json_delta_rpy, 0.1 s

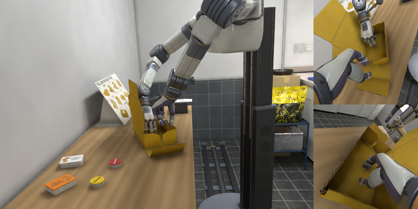R 457 -35 818, 3 1 -100, -8 100 0, 36, tips 15 21 125, 24 72 126, 6 71 125, -10 40 66, -21 39 59. L 415 171 930, -6 -1 -100, -55 84 2, 25, tips 15 -27 124, 23 -67 126, 6 -67 125, -10 -40 66, -21 -39 59. Base. Camera 633 1199 1275, -17 -96 -24, -98 19 -7

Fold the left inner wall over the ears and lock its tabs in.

{"right": {"grip": 0.35, "thumb": {"thumb_x": 0.0, "thumb_y": 1.6, "thumb_z": 0.1}}, "left": {"position": {"x": 1.3, "y": 3.5, "z": 1.3}, "rotation": {"roll": 1.3, "pitch": -0.3, "yaw": -2.9}, "grip": 0.27}}
